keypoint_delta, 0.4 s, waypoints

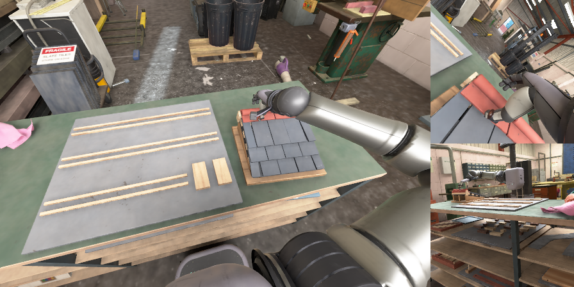R 152 396 452, -5 97 26, -12 -26 96, 56, tips 13 5 104, 20 74 105, 5 74 105, -8 34 52. Base. Head -14 53. Camera 1346, 0 80 61, 100 0 0

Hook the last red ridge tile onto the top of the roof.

R500496499500501496499498504t500499500i500501500m500501500r500500503
